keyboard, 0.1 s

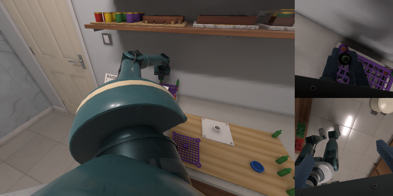R 317 110 -326, 0 100 0, 22 0 -98, 110. L 108 422 796, 4 87 50, 100 0 -7, 18. Base. Head 77 38. Camera 588, 0 62 79, 100 0 0

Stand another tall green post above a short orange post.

L> d1 f1 w5 x18
